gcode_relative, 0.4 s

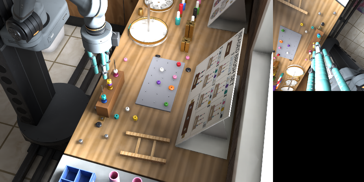R 468 -218 218, 0 1 -100, -36 -93 -1, 32. Base. Camera 838 -956 1122, -19 59 -78, 96 29 -2

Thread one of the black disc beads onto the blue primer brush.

G91 G1 X-0.7 Y-40.1 Z-20.5 A-0.3 B-0.3 C-16.2 S32.0
